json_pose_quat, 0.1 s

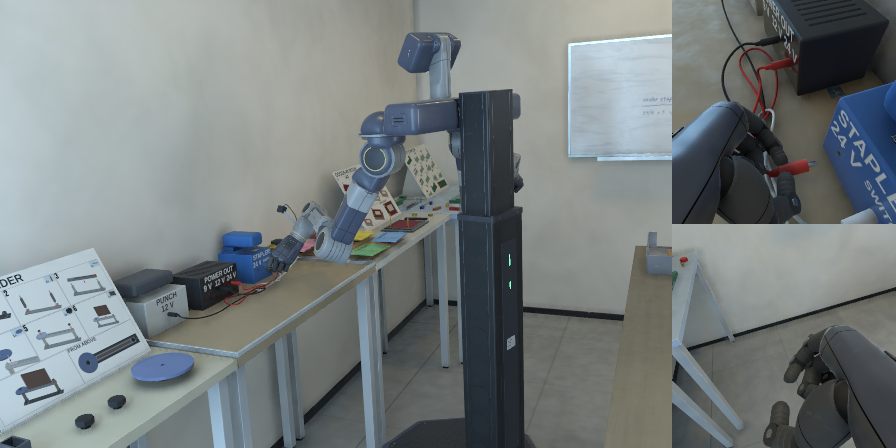R 264 -735 185, 68 -19 -71, -27 -96 0, 10, tips 17 29 106, 18 65 108, 6 43 74, -10 40 66, -21 39 59. L 573 221 42, 55 4 -84, 27 -95 13, 1, tips 17 -35 106, 19 -56 108, 7 -45 63, -10 -42 56, -22 -42 51. Base. Camera -1038 1552 610, 68 -70 -20, -72 -69 -7
{"right": {"position": [0.264, -0.735, 0.185], "rotation": [0.052, 0.917, -0.124, 0.376], "gripper": 0.010, "thumb": [0.017, 0.029, 0.106], "index": [0.018, 0.065, 0.108], "middle": [0.006, 0.043, 0.074], "ring": [-0.010, 0.040, 0.066], "little": [-0.021, 0.039, 0.059]}, "left": {"position": [0.573, 0.221, 0.042], "rotation": [0.025, 0.947, 0.150, 0.284], "gripper": 0.001, "thumb": [0.017, -0.035, 0.106], "index": [0.019, -0.056, 0.108], "middle": [0.007, -0.045, 0.063], "ring": [-0.010, -0.042, 0.056], "little": [-0.022, -0.042, 0.051]}, "base": [0.000, 0.000, 0.000]}

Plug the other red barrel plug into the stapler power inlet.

{"right": {"position": [0.263, -0.735, 0.185], "middle": [0.006, 0.044, 0.074], "little": [-0.021, 0.039, 0.060]}, "left": {"position": [0.579, 0.223, 0.035], "rotation": [0.019, 0.942, 0.180, 0.282], "thumb": [0.018, -0.040, 0.104], "index": [0.020, -0.050, 0.106], "middle": [0.007, -0.044, 0.063], "ring": [-0.010, -0.042, 0.057], "little": [-0.021, -0.041, 0.052]}}
